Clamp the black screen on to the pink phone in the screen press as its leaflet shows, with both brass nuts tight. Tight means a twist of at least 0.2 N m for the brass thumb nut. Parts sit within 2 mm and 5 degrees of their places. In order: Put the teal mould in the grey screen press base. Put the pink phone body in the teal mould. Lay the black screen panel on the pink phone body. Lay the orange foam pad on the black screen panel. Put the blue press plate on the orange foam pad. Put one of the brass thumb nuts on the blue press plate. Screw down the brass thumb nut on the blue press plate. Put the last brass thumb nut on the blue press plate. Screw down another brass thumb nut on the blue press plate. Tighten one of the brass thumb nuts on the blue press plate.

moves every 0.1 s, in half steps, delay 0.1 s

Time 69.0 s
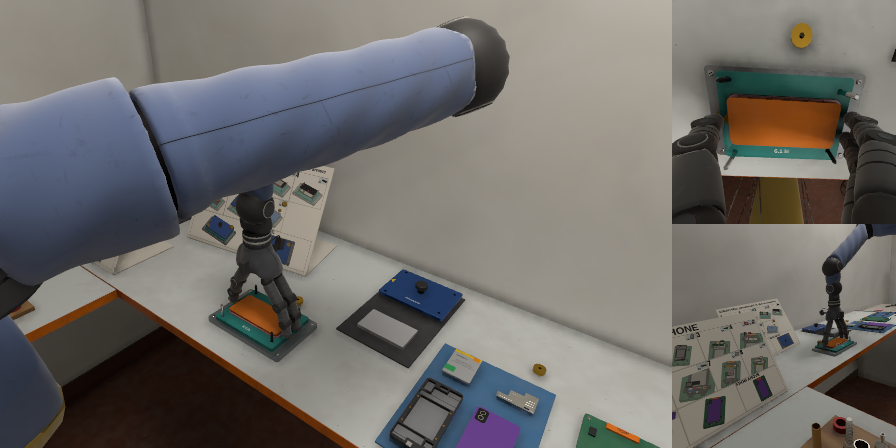C528 R461664452501600500581499441152t500408677i515588678m485589679e536522401

Rt500505500i500495500m500496499
Rt500505500i500495500
Ri500495500m500496500
Rt500502501i500501500m500495500
Rt500499501i500501500m500495500
Rt500501501i500499500m500500501
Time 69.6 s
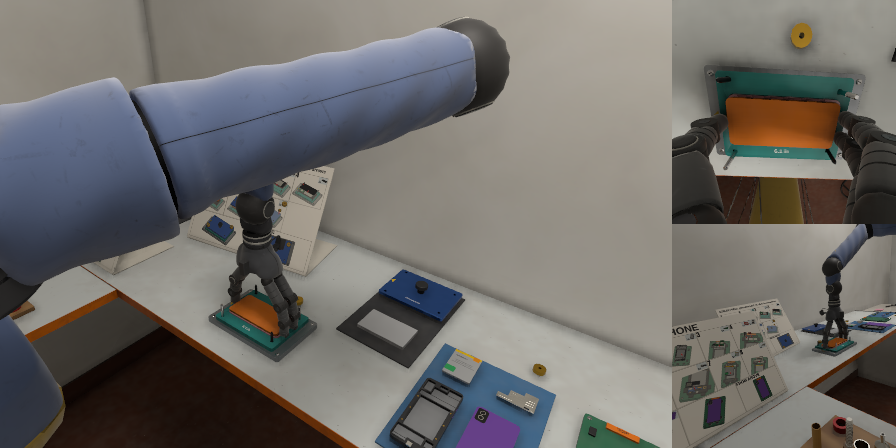C528 R461665452501600500581499441144t500414676i515581678m485580678e536522401

R497498501t500506502i500495501m500499501
Rt500510502i500493501m500496501
R499498502t500510503i500493502m500493502
Rt500509502i500492502
Rt500509502m500493502
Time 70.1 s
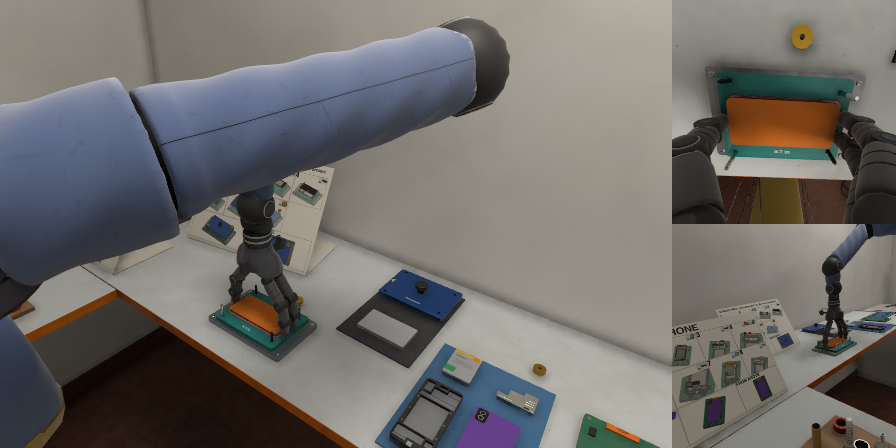C528 R461664452501600500581500441142t500416677i515580678m485580678e536522401

hold
Rm500493501
hold
hold
hold
R501498498
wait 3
R499498497
hold
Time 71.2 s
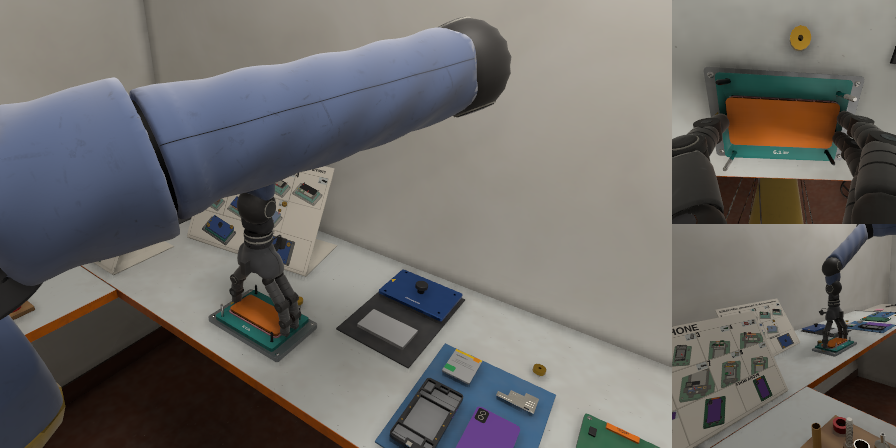C528 R461664452501600500581499441141t500416677i515579678m485580678e537522401

R500498496
hold
hold
R496498498
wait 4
R496498500
hold
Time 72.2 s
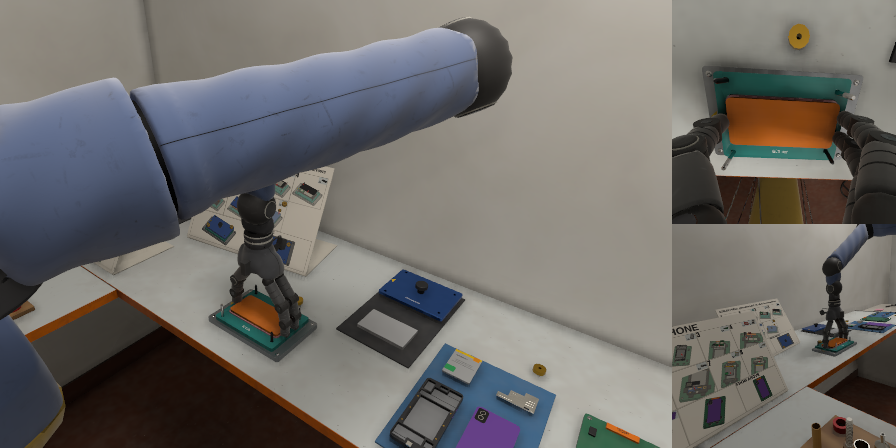C528 R462664452501600500581499441141t500416677i515579678m485580678e537522400

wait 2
Rt500504501i500496501m500497501
Rt500499500i500500501m500499500
Rt500498500i500502500m500502500
Rt500497500i500503500m500503500
Rt500497500i500504500m500504500
Rt500497501i500508500m500507500
Rt500496501m500506500
Rt500495500
